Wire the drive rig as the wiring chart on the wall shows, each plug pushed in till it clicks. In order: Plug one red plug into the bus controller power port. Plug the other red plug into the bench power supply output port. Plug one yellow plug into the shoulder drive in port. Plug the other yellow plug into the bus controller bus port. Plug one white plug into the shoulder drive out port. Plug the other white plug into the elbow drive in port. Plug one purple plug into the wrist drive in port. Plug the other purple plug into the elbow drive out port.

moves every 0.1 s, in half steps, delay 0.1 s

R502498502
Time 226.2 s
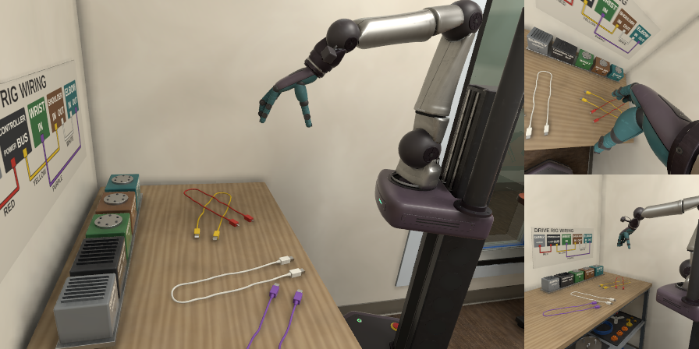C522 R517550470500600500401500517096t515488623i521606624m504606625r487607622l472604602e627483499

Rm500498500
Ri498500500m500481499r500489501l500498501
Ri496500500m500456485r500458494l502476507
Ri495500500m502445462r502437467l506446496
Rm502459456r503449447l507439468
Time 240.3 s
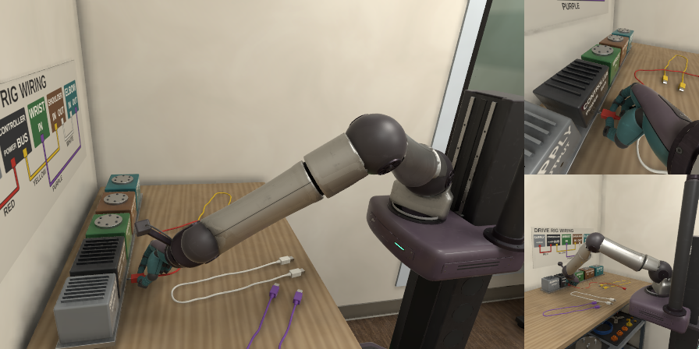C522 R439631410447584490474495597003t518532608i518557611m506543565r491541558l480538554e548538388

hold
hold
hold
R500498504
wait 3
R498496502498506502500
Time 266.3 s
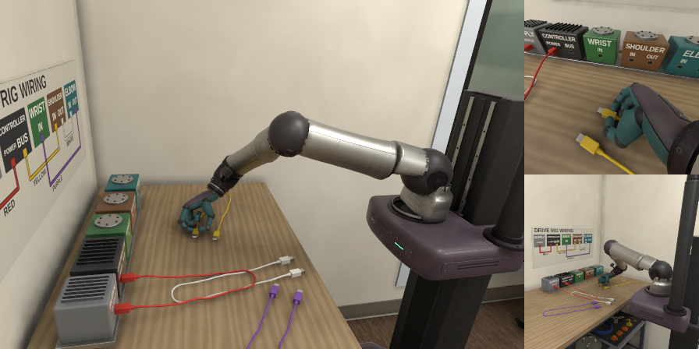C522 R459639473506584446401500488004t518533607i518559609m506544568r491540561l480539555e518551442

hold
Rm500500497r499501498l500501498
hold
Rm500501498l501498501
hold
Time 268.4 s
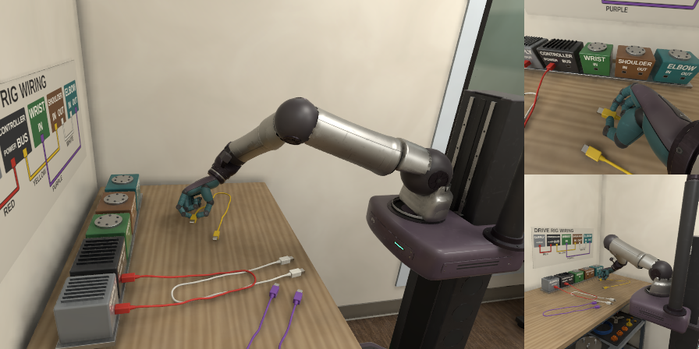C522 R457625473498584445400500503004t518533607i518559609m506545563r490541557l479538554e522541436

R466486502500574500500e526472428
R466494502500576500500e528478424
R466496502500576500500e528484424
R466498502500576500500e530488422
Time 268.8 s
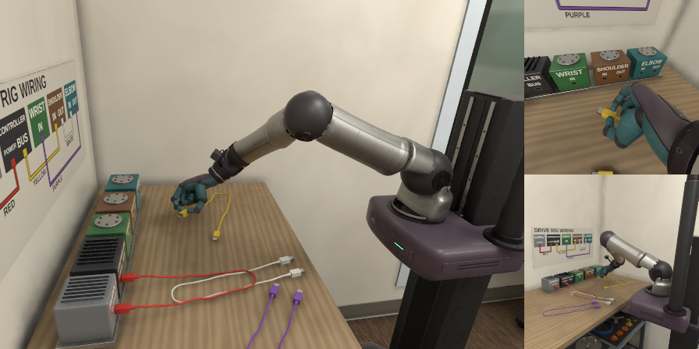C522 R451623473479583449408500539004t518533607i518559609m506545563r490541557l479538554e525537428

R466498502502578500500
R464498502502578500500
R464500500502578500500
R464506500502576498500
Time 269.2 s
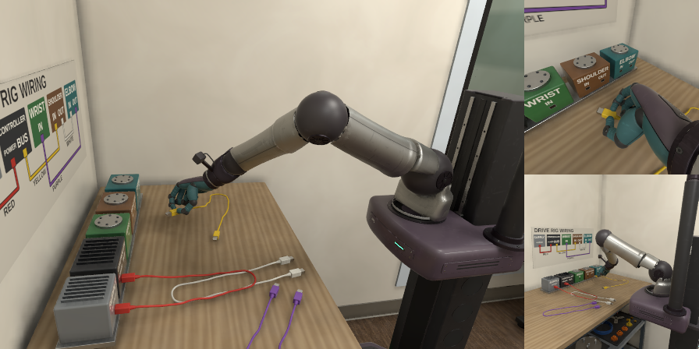C522 R444623474460584463433501574004t518533607i518559609m506545563r490541557l479538554e530535416

R466508500502562500500
R464506500502546504500e502432602
R464502498504534504500e497434634
R464498496504528504500e493456627
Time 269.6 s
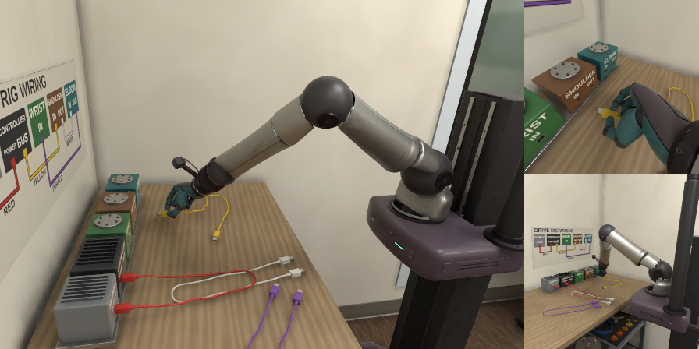C522 R437626475449584480464500593004t518533607i518559609m506545563r490541557l479538554e532525426

R462508492504522502500e485494585
R455522490504516500500e472530546
R453530489504508500500e469546522
R457528490504504502500e474544507
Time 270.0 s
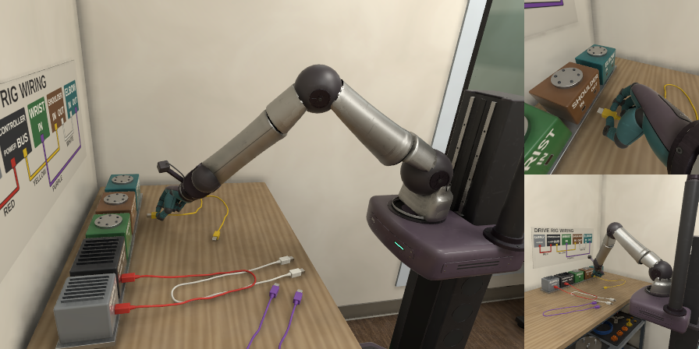C522 R431627474447584487473498596004t518533607i518559609m506545563r490541557l479538554e530524436

R474518493
hold
hold
R500500500
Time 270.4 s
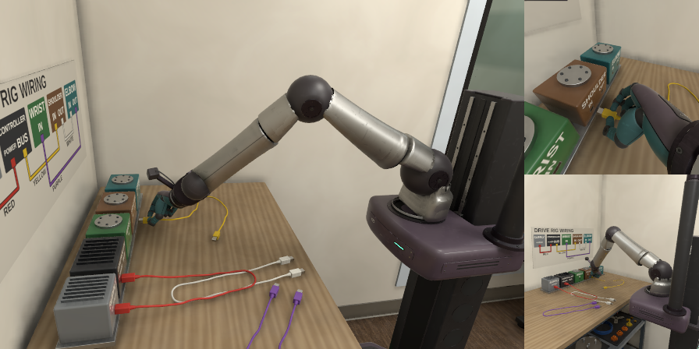C522 R426631473447584489474496597004t518533607i518559609m506545563r490541557l479538554e527530437

hold
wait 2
R496498498
R490496497498498500500
R488496497
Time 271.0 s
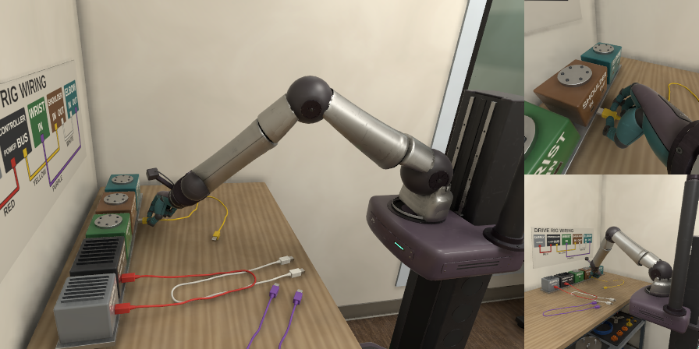C522 R425631473446584489474496597004t518533607i518559609m506545563r490541557l479538554e526530437

R490498497
R492498498
R492498496498502500500
R490498497498504500500
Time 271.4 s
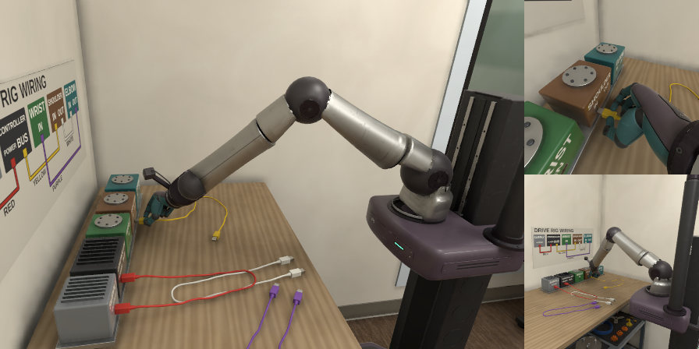C522 R423631472447584488473497596004t518533607i518559609m506545563r490541557l479538554e526531439

R490498497496506498500
R488498495494508498500
R488498493494510498500
R487498491494508498500
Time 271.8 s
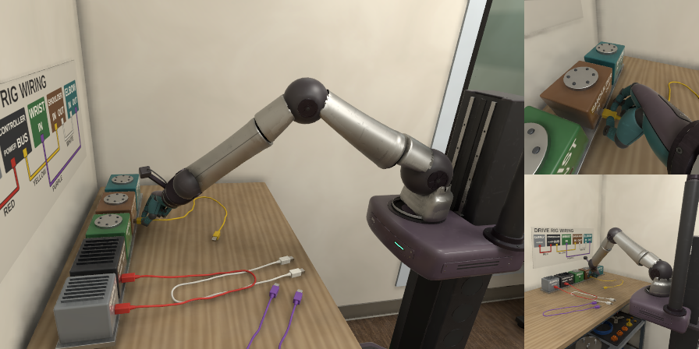C522 R421630471447584488478500598004t518533607i518559609m506545563r490541557l479538554e525532443

R489500491494508498500
R489498491494506500500
R489498491
R489498491498502500500
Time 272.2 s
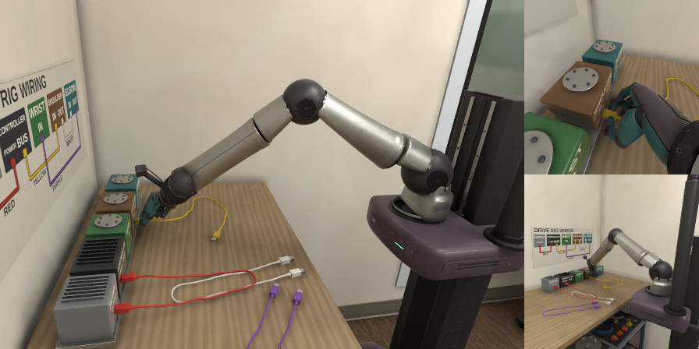C522 R421631471447584488482502598004t517533607i518559609m506545563r490541557l479538554e524533444

R487498491
hold
R487498491
hold
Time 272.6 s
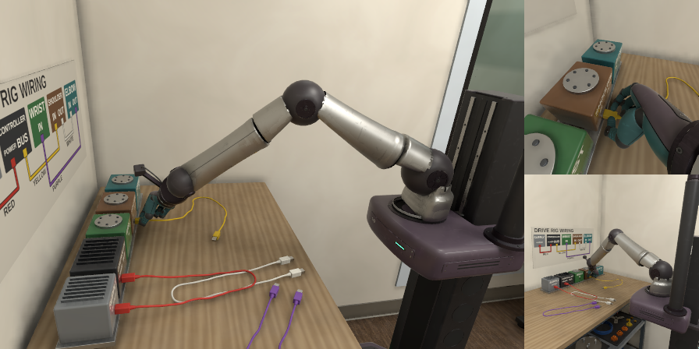C522 R420630471447584489483503599004t516534606i518560609m506545563r490541557l479538554e524534445

R487498489
R487498487498498502500
R487500487
R489500489
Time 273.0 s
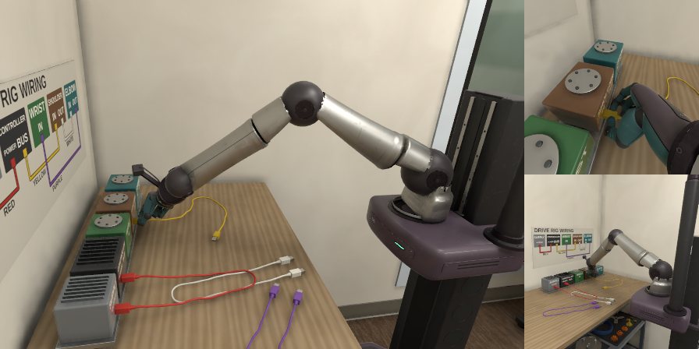C522 R419630471447584489483503599004t516534606i518560609m506545563r490541557l479538554e524534445

R487498489
hold
hold
hold
R498500494t504518490i504481488l500500501
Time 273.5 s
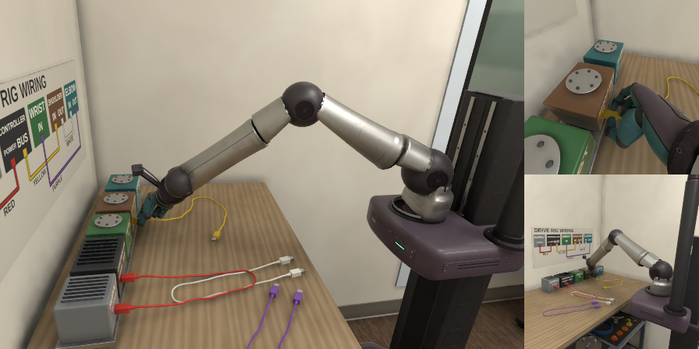C522 R419630471447584488484503599004t515534606i518560609m506545563r490541557l479538554e524535445

R504498500t501506497i501493497l500500501
R506500500t500499500i500501500l501500500
R506498502t500496500i500503500l501500500
R510488501t500494501i500505500
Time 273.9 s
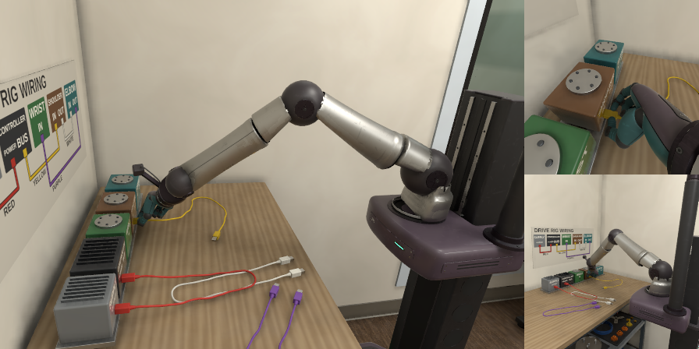C522 R419630471446584488483503598006t515532606i518562609m506545563r490541557l479538554e524534445

R516474503t501491501i499509499m500499505r500499504l500500503
R526456507500498500500t501496500i499506498m500498507
R538444508500494500500t502499500i500503499m500498508r500500507
R559444511502478500500i500499500m500500506r500501504l501500501
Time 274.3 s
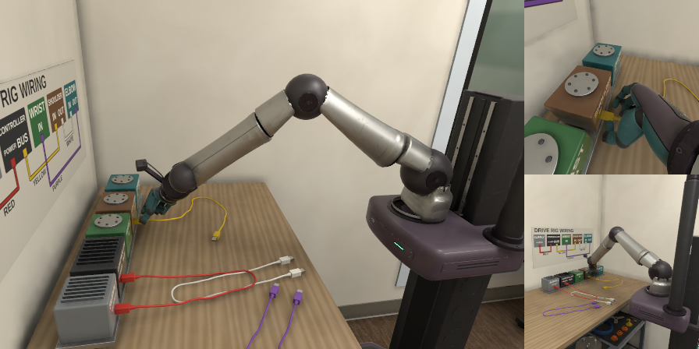C522 R422626471447584487482503598016t516525607i517569608m506543569r490540561l479538556e526530445

R577454514502464500500i500499500m500501504r500501503l501501501e553420487
R579472512502460500500r500500502
R569488508500462500500l500501501
R558502507500466498500m500500501l500500501e513504401
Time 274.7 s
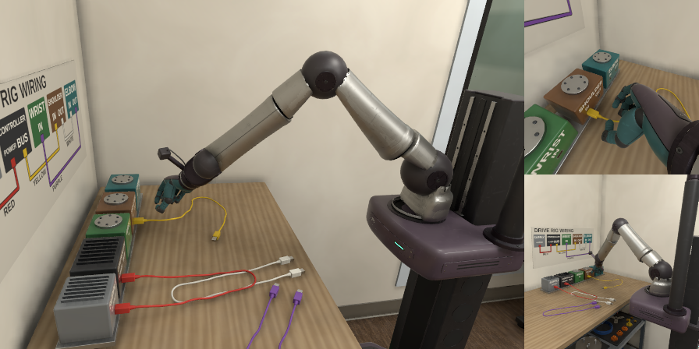C522 R433619473449584479465502593014t517526607i517568608m506544574r490540565l479538558e534518443

R554502507500470498500r500500501l500500501e503534372
R552496505500470500500l500500501e500542382
R564490507500458502500e500536418
R585490511500442502500l500501501e496522466
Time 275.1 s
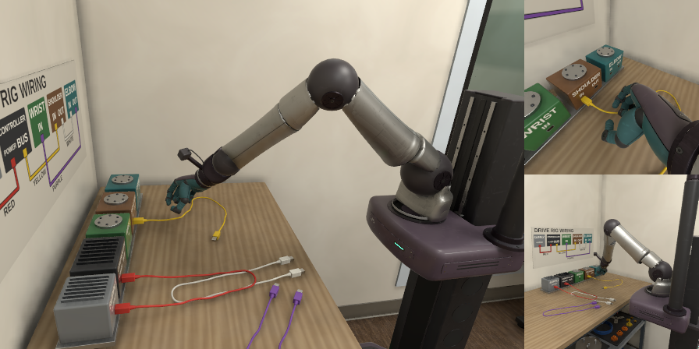C522 R442620473455584470448503585014t517527607i517568608m506544574r490540566l479538559e535521426

R601494517500430504500
R611496516500424504500
R615502516500420504500
R613506514500420502500
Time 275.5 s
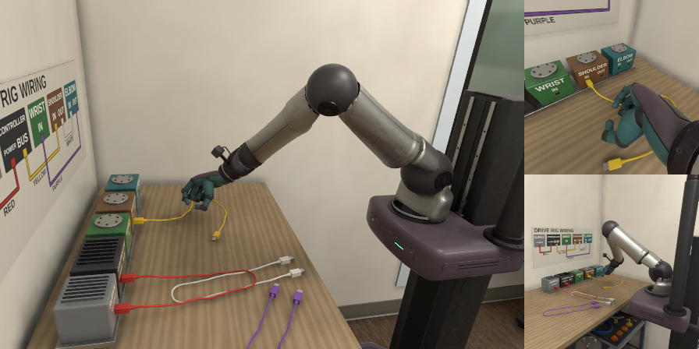C522 R459619475468584456420501560014t517526607i517568608m506544574r490540566l479539560e534523423

R601522511500428502500
R581540508498440502500
R550554503498458500500e465544548
R520558499
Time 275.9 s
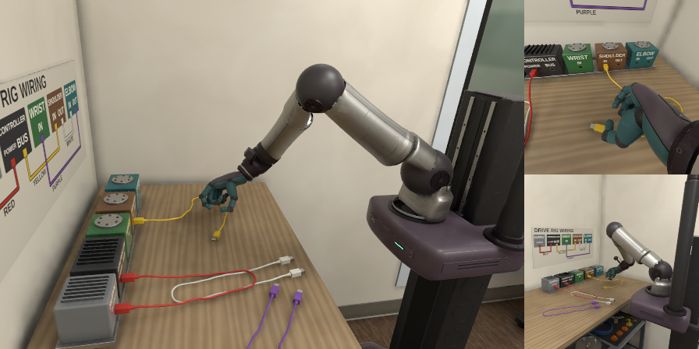C522 R475624476487584447403500523014t517526607i517568608m506544574r490540566l479539560e529526437

R504544498
hold
hold
hold
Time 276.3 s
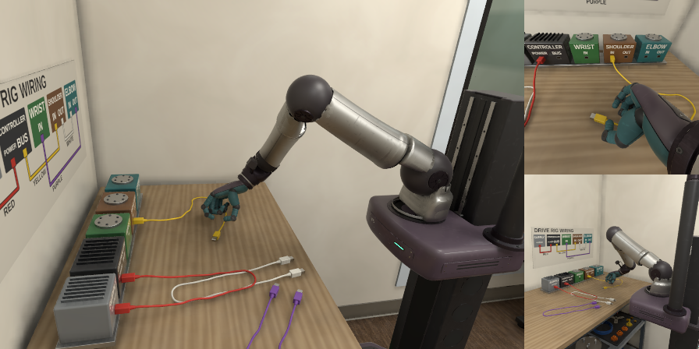C522 R476630476490584446402500518014t517526607i517568608m506544574r490540566l479539560e526530438

hold
R499516490
R497532480
R497542474
R497540476
